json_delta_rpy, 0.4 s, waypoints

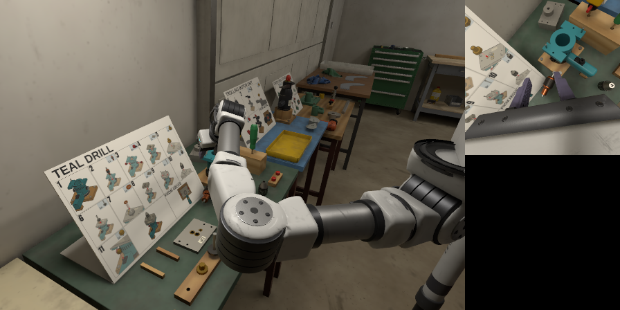R 807 -119 178, 49 -36 -79, -60 -80 -1, 46. Base. Camera 379 543 593, 41 -78 -47, -87 -49 5

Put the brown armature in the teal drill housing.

{"arm": {"position": {"x": -1.3, "y": 19.4, "z": -67.3}, "rotation": {"roll": 0.3, "pitch": 1.6, "yaw": -25.8}, "grip": 0.28}, "base": {"forward": 0.0, "left": -0.2, "turn_left": 0.0}}
